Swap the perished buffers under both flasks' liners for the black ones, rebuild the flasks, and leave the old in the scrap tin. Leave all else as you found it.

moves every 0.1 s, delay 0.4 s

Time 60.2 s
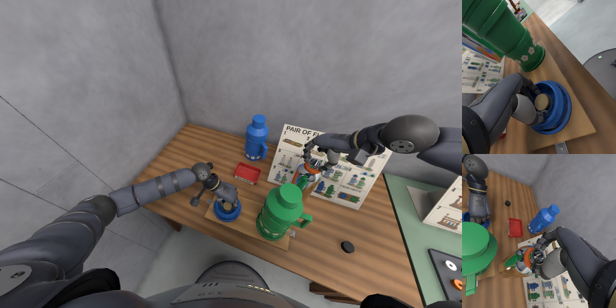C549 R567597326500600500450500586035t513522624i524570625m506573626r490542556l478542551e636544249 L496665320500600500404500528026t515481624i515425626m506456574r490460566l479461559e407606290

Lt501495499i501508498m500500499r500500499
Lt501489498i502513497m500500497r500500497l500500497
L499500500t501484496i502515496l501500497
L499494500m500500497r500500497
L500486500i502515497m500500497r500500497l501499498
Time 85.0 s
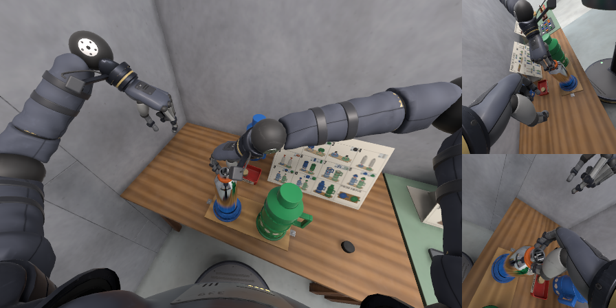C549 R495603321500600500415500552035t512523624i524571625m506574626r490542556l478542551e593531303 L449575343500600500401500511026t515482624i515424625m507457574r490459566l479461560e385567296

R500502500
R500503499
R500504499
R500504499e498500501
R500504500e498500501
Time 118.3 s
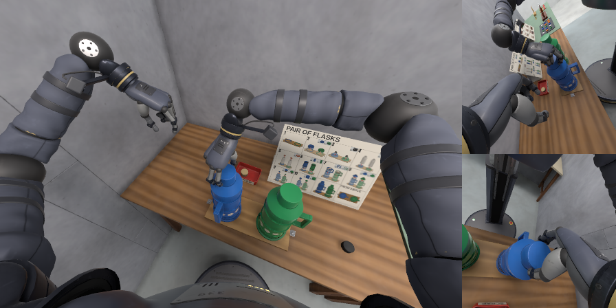C549 R496603320507599508436511424058t514510624i524583625m506582625r490542556l478542551e579544311 L449576343500600500401500511026t515482624i515424625m507457574r490459566l479461560e385567296

R500499500500458500500t501496500i500505500m501505500r500500504l501498503
R500499500500447500500t500498500i500502500m501504500r500501505l501498505
R500499500500442500500m500501500r500499506
R500499499500441499500r500500504
R501499499501441499500t500501500l500500502e467487500
R501500500501441500500r500500502
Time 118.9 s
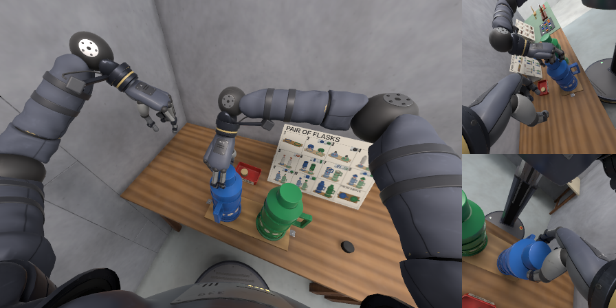C549 R496603320502599510480511403069t515504624i524589626m506588625r490541559l478540553e567545314 L449575343500600500401500511026t515482624i515424625m507457574r490459566l479461560e384567296

R501500501500441500500l500500502
R501500501500441499500
R500500501501441499500r500499501l501500502
R500500500500441500500
R500500500500441500500r500500501e511485498
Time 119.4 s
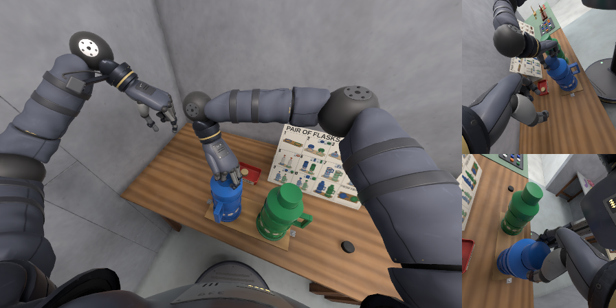C549 R496603320491599507578511439069t515505624i524589626m506589625r490541564l478539558e553541314 L449575343500600500401500511026t515482624i515424625m507457574r490459566l479461560e385567296

R500500500500442500500e515477496
R500499500500442500500
R500499500500441500500
R500500500500441500500e537498496
R500500500500442500500
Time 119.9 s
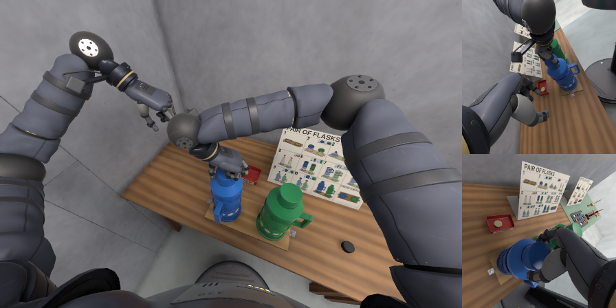C549 R496603320490599496594511533069t515505624i524589626m506589625r490540566l479539560e554536313 L449575343500600500401500511026t515482624i515424625m507457574r490459566l479461560e385567296

R499500500500442500500
R499500500500442501500
R500500499500442501500
R500500499500444501500e530490486
R500500500499452501500e518483488
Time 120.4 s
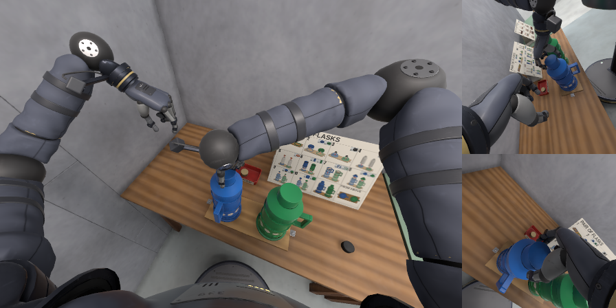C549 R496603320500599489502511599069t515505624i524589626m506589625r490540566l479539560e575531310 L449576343500600500401500511026t515482624i515424625m507457574r490459566l479461560e384567296

R499498501500463501500
R499499501500479501500
R500500501499492501500
hold
hold
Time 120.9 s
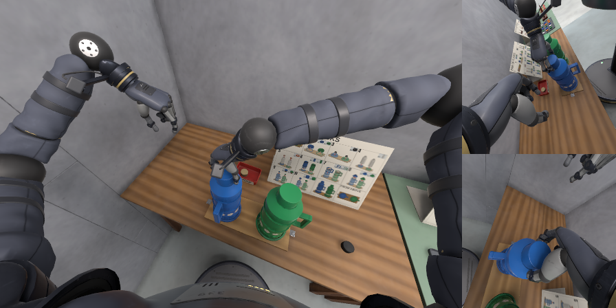C549 R496603319509599494421511561069t515505624i524589626m506589625r490540566l479539560e588528305 L449576343500600500401500511026t515482624i515424625m507457574r490459566l479461560e384567296

R500500500500501500500t500503500i500497500m501497500
Rt500512500i500489500m501488500
Rt500512500i500489500m500488500
Rt500506500i500494500m500493500
Rt501512499i499497500m500496499r500500499l500500499
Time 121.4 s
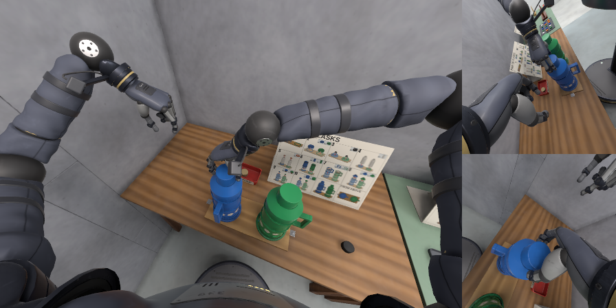C549 R496603320509599495411510544068t515505624i524589626m506589625r490540566l479539560e590530304 L449576343500600500401500511026t515482624i515424625m507457574r490459566l479461560e384567296

R501500500500503500500t502526496i498490499m500490497r500500497l500500497
R501502500500514500500t503536493i498485498m499485496
R500503500500526499500t503534493i499484498m499484496r500500497l501500497
R500504500500539499500t502536492i499481497m499481496r500500497e486507508
R501506501500549500500r500500497l501501498e479511511
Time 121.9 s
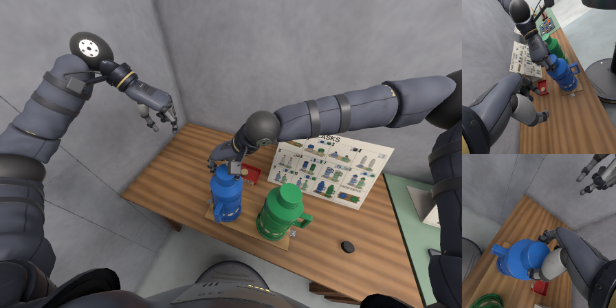C549 R496603320509599495411510545057t515510624i524582626m507583626r490540566l479539559e590530304 L449576343500600500401500511026t515482624i515424625m507457574r490459566l479461560e385567296

R501505501500552500500t503536491i498482497r500500497l500500498
R501505500499553499500
R501505500499553499500m500482496r500501497l500500498
R501505500500553499500
R501505499499553499500e458499506
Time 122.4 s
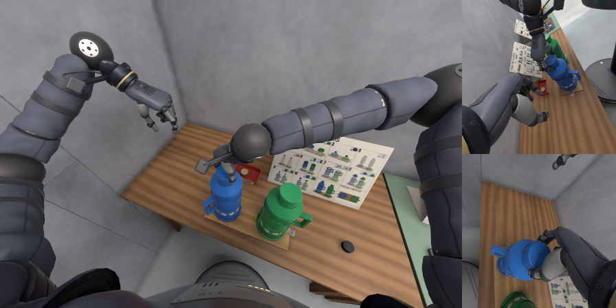C549 R496603320504600491457510590055t514511625i525581625m506582625r490540561l479540555e584530307 L449575343500600500401500511026t515482624i515424625m507457574r490459566l479461560e384567296

R501505499499553500500t505536492i498484498r500501498l500501499e461498503
R501505499499553499500e467506503
R500505499499552499500e478529507
R500506499499552500500r499501499l500501499e485539508
R501507499499553500500e488531505
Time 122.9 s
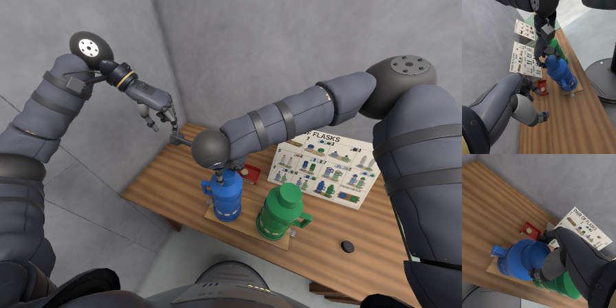C549 R496603320493599492559510580055t513511624i524581625m506582625r490541557l479540552e560529312 L449576343500600500401500511026t515482624i515424625m507457574r490459566l479461560e384567296

R500508498499553500500
R499510498499553500500
R499511499499553501500
R499511500499553501500
R499511500499552501500e511508501
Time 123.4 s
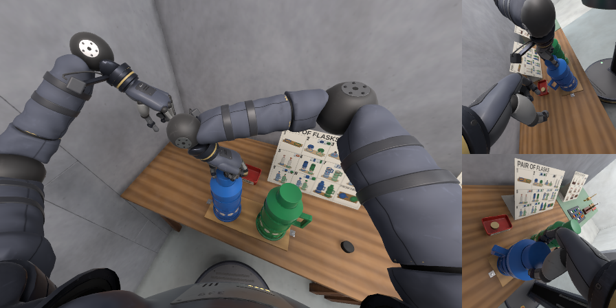C549 R496604320490599500599510505055t514511624i524581625m506582625r490542556l478542551e552540314 L449576343500600500401500511026t515482624i515424625m507457574r490459566l479461560e384567296

R499511500499552501500e514493500
R499511501499549501500e520493499
R499510502499544501500e522504500
R499510502499541501500e524511500
R499511502500539501500e526513499
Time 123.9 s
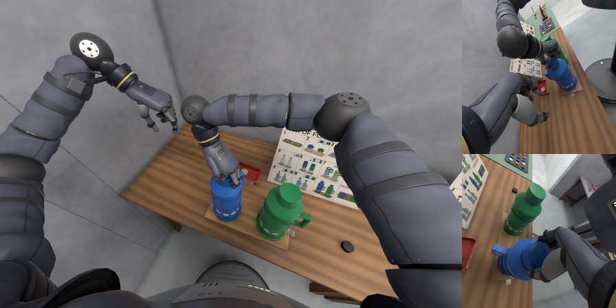C549 R496604320494599509560511421055t515511624i524581625m506581624r490542556l478542551e554546315 L449576343500600500401500511026t515482624i515424625m507457574r490459566l479461560e384567296

R499510501500536501500e525509498
R499510502500534501500t507536492i497484498r500501500
R499510502500530500500
R499510502500525500500
R499510503500516500500
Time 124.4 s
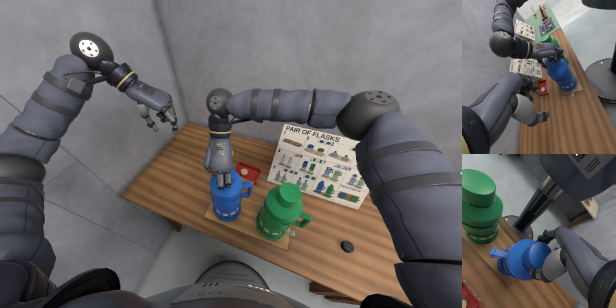C549 R496604320502599511487511401055t509511624i525580625m507582625r490542556l478542551e565544315 L449575343500600500401500511026t515482624i515424625m507457574r490459566l479461560e384567296

R500510503
hold
hold
hold
hold
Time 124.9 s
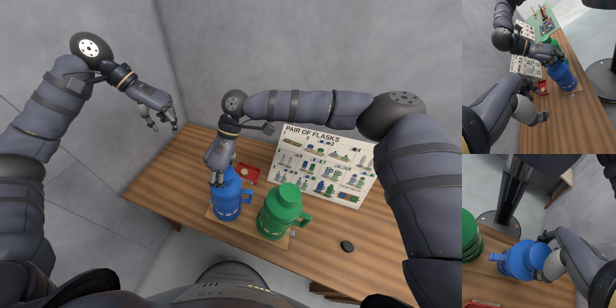C549 R496604320505599509449510415054t506511623i525579625m507582625r490543556l478542551e575544313 L449575343500600500401500511026t515482624i515424625m507457574r490459566l479461560e384567296

R500509503t505519498i498492499m499491498
R500508503t499500500i500499500m500499500
R500507503t499499500i500501500m500501500
R500504502t499498500i500503500m500503500
R500499501t500497500i500503500m500504500
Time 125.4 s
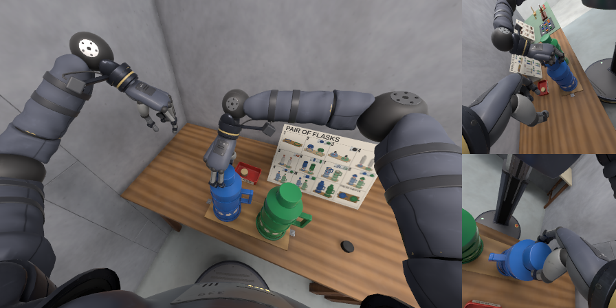C549 R496604320505599509449510415054t507511623i525579625m507582625r490543556l478542551e575544313 L449575343500600500401500511026t515482624i515424625m507457574r490459566l479461560e384567296

R500496501t502493500i499507500m500507500r500499502l500499501
R500493500500498501500t505491501i498512500m500512501r500497503l500499503
R500490499500494500500t506494501i498511500m500507501r500499505
R500485500500489500500t506498500i499504500m500501500r500499503l501499506
R499480500500484500500t504500500r500500502
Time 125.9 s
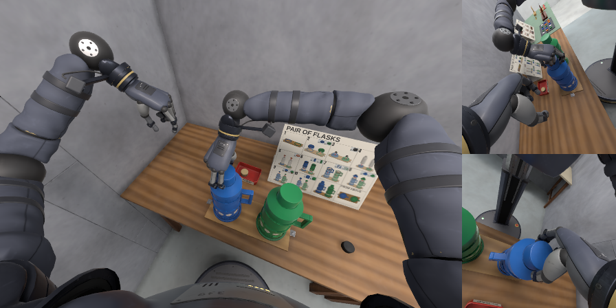C549 R496605320506599509448510415063t506507623i526584625m507586624r490543556l478542551e575544312 L449575343500600500401500511026t515482624i515424625m507457574r490459566l479461560e385567296

R500476500500481500500i500498500r500500502l500500503
R500475499500479500500r500500502l500500502
R501478499500482500500r500500502
R500484500500487500500r500500502
R500492500r500500502
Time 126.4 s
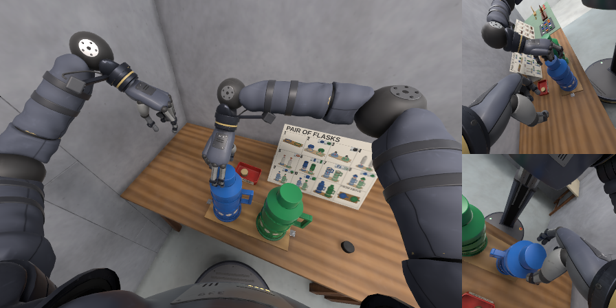C549 R496597320504599510465510407079t514500624i524594625m507593625r490541561l478540558e573541312 L449575343500600500401500511026t515482624i515424625m507457574r490459566l479461560e385567296

R500498500500498499500r500500502
hold
hold
hold
Rt501499500i499502500m499494499
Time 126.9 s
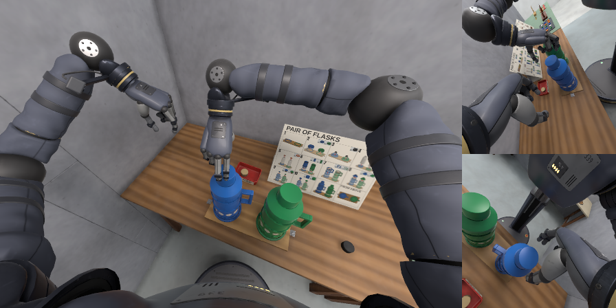C549 R496588320501599510489510401079t514500624i524594625m507593625r490541565l478540559e567537313 L449576343500600500401500511026t515482624i515424625m507457574r490459566l479461560e385567296

Rt501495500i496506500m498474491r500499501
Rt500491500i493509500m499460474
Rt500490499i493509499m500462461
Ri497505499m499479464
Ri498503499m501492478
Ri498501500m501498492
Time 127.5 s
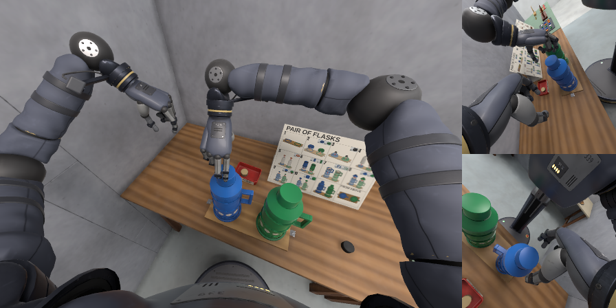C549 R496588320502599510489510401075t515496624i521599625m505574619r490540566l478540559e567537313 L449576343500600500401500511026t515482624i515424625m507457574r490459566l479461560e384567296

Rm501499496
hold
Rm500500498 Lt500504501i501495501m499500504
Lt500513502i503485502m498495523
Lt500522501i505478501m498472544
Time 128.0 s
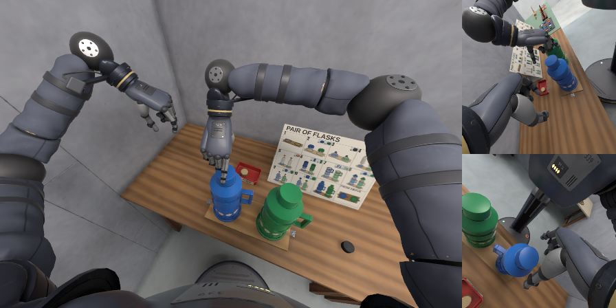C549 R496588320502599510489510401071t515488623i516605624m506544577r490540566l478540559e567537313 L449576343500600500401500511026t515482624i515424625m507457574r490459566l479461560e385567296

Lt501524498i507479498m501448542
Lt501517497i504488498m502449524
Li503493498m501465506
Lm500484500
hold
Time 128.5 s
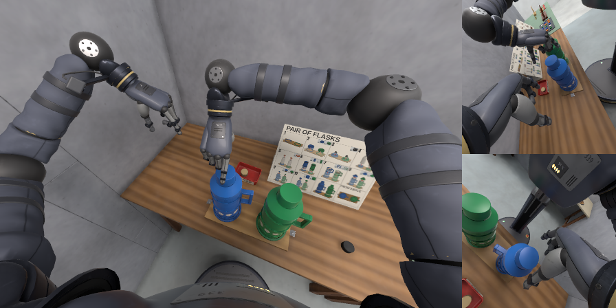C549 R496588320502599510489510401072t515488623i515606624m506543574r490540566l478540559e567537313 L449576343500600500401500511063t514500626i520404627m506441612r490459566l479461560e385567296

hold
Lm500499500 B499500498
B497500490
B494500476
L502499499 B490500461
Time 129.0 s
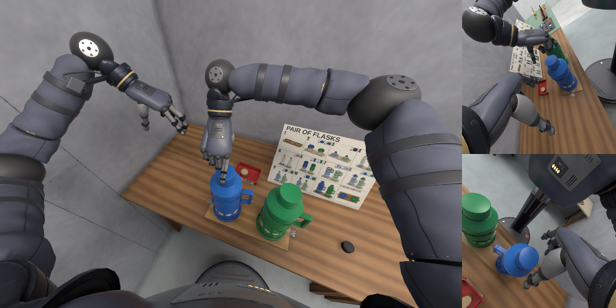C549 R496588320502599510489510401072t515488623i515606624m506543574r490540566l478540559e567537313 L449576343500600500401500511096t515512623i523394624m506394625r490459566l479461560e385567296

R503499499 B487501449
L503499499 B485501440
L502500499500501500500 B483501433
R501500499 L501500500 B481501429
B480501427
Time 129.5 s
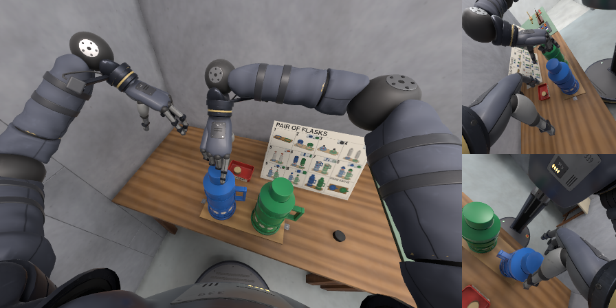C549 R496588320502599510489510401072t515488623i515606624m506543574r490540566l478540559e567537312 L449576343500600500401500511096t515512623i523394624m506394625r490459566l479461560e385567295

B481501428
B482501431
B484501438
B487501448
R498500500 L498500500 B490501460
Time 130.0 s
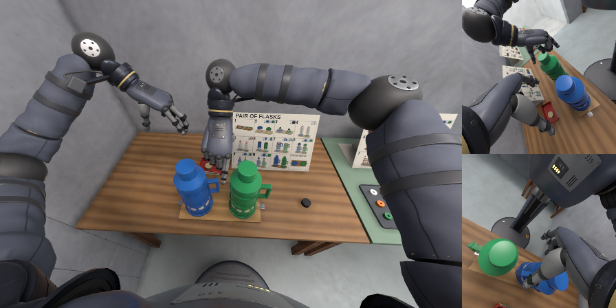C549 R496588320502599510489510401072t515488623i515606624m506543574r490540566l478540559e565537315 L450576343500600500401500512096t515512623i523394624m506394625r490459566l479461560e383567294

B493500473
L498500500 B496500487
R498500501 L497500500500499500500
L498501500
hold
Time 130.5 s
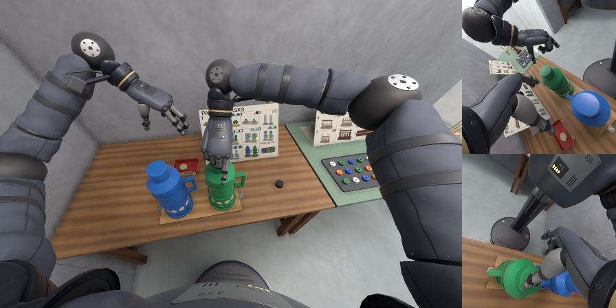C549 R496588320501599510489510401072t515488623i515606624m506543574r490540566l478540559e566537314 L449575343500600500401500512096t515512623i523394624m506394625r490459566l479461560e384567296

hold
R501500499
hold
hold
hold
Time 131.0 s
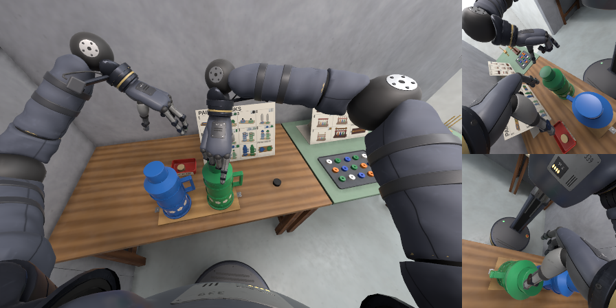C549 R496588320502599510489510401072t515488623i515606624m506543574r490540566l478540559e567537313 L449576343500600500401500511096t515512623i523394624m506394625r490459566l479461560e385567296

hold
hold
hold
hold
hold
R501500499499501500500t500501500i500498501 L501500500t500499500i500502501m500501500
